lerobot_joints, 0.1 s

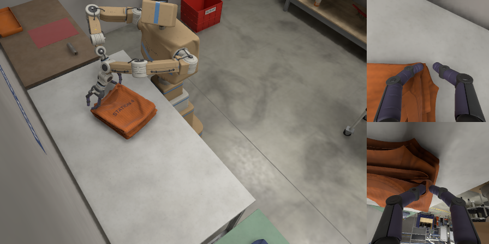R joints 106 29 -110 109 -40 18 -23, 357 -55 104, -10 55 -83, -95 -30 -8, 5, tips 0 -12 145, 0 10 146. L joints 104 -13 -117 55 -59 -9 -86, 595 19 104, 60 -2 -80, 29 -93 24, 18, tips 0 18 146, 0 -17 147. Torso joints 443. Base. Camera 849 1259 1558, -37 -45 -82, -80 60 3
{"right_j1.pos": 106.1, "right_j2.pos": 29.5, "right_j3.pos": -110.1, "right_j4.pos": 109.1, "right_j5.pos": -40.4, "right_j6.pos": 18.1, "right_j7.pos": -22.7, "right_grip.pos": 4, "right_thumb_x.pos": 0.0, "right_thumb_y.pos": -12.0, "right_thumb_z.pos": 145.5, "right_index_x.pos": 0.0, "right_index_y.pos": 9.7, "right_index_z.pos": 146.4, "left_j1.pos": 104.0, "left_j2.pos": -13.2, "left_j3.pos": -116.6, "left_j4.pos": 55.5, "left_j5.pos": -58.6, "left_j6.pos": -8.8, "left_j7.pos": -86.2, "left_grip.pos": 14, "left_thumb_x.pos": 0.0, "left_thumb_y.pos": 17.6, "left_thumb_z.pos": 146.1, "left_index_x.pos": 0.0, "left_index_y.pos": -16.8, "left_index_z.pos": 146.7, "t1.pos": 443.1, "forward.pos": 0.0, "left.pos": 0.0, "turn_left.pos": 0.0}

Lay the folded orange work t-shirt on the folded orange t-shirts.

{"right_j1.pos": 107.4, "right_j2.pos": 31.3, "right_j3.pos": -109.9, "right_j4.pos": 109.3, "right_j5.pos": -41.3, "right_j6.pos": 20.0, "right_j7.pos": -23.4, "right_grip.pos": 3, "right_thumb_x.pos": 0.0, "right_thumb_y.pos": -11.9, "right_thumb_z.pos": 145.5, "right_index_x.pos": 0.0, "right_index_y.pos": 9.1, "right_index_z.pos": 146.0, "left_j1.pos": 104.4, "left_j2.pos": -11.9, "left_j3.pos": -115.3, "left_j4.pos": 56.4, "left_j5.pos": -56.8, "left_j6.pos": -8.7, "left_j7.pos": -86.1, "left_grip.pos": 15, "left_thumb_x.pos": 0.0, "left_thumb_y.pos": 17.6, "left_thumb_z.pos": 146.1, "left_index_x.pos": 0.0, "left_index_y.pos": -17.0, "left_index_z.pos": 146.8, "t1.pos": 443.1, "forward.pos": 0.0, "left.pos": -0.2, "turn_left.pos": 0.0}
